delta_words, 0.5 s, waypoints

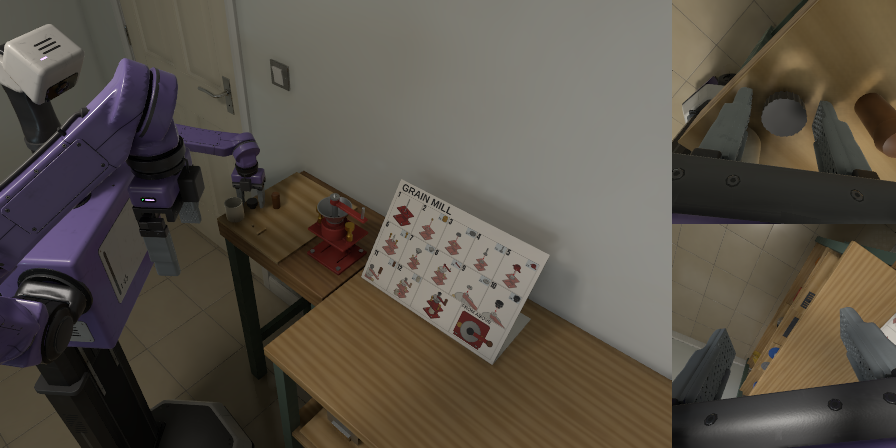R -217 484 525, 0 100 0, 7 0 100, 94. L -277 1053 1321, 0 100 0, 99 0 -12, 55. Base. Camera 1085, 0 66 75, 100 1 0

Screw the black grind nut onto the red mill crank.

R right 0 L right 5 up 18 near 4 ccw 1 close 29 B500500500
